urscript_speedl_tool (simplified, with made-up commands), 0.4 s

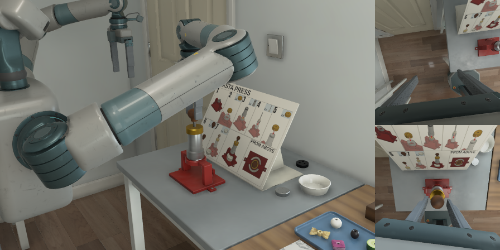R 3 407 1214, 0 100 0, 39 0 -92, 60. L -265 331 1525, 0 100 0, 54 0 -84, 128. Base. Camera 651, -1 35 94, 100 4 0

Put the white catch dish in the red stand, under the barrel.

right: speedl(in_tool([0.029, 0.015, -0.064, 0.00, 0.03, -0.02]), a=5)
right: rq_move(16)
left: speedl(in_tool([0.000, 0.000, 0.000, 0.00, 0.00, 0.00]), a=5)
left: rq_move(0)
set_base([0.000, 0.000, 0.000])
